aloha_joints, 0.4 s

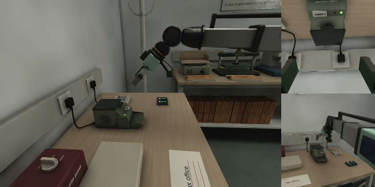R joints 10 93 123 133 8 -51 -12, 908 -121 222, 67 0 -74, 1 100 0, 96. Torso joints 643. Base. Camera 817 456 401, 11 -92 -38, -99 -10 -4
[0.169, 1.623, 0.123, 0.133, 0.140, -0.898, -0.209, 1.00, 0.643, 0.000, 0.000, 0.000]

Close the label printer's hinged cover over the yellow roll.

done
